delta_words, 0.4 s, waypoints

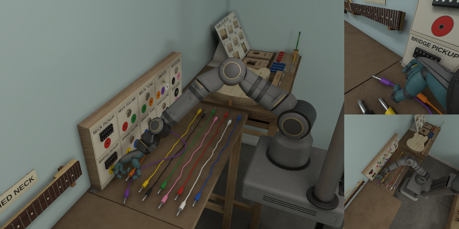R -172 757 771, -6 84 -54, -99 0 11, 24, tips 14 14 90, 13 65 92, 5 37 62. Base. Camera 797, -1 53 84, 100 2 0

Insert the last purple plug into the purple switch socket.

R left 1 down 26 near 27 ccw 1 close 7t500504500i500493500m500500500
